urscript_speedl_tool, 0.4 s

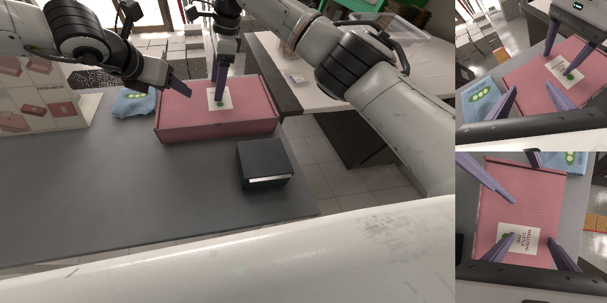R -37 334 484, -18 98 0, -15 -2 99, 90. L -158 300 426, 21 77 60, 95 0 -33, 80. Base. Head -10 56. Camera 1218, 0 83 56, 100 0 0

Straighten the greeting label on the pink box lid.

speedl(in_tool([0.000, 0.000, 0.000, 0.00, 0.00, 0.00]), a=5) # right
rq_move(74) # right
speedl(in_tool([-0.036, 0.009, 0.052, 0.02, 0.00, -0.02]), a=5) # left
rq_move(96) # left
set_base([0.000, 0.000, 0.000])
set_head([0.00, 0.00])
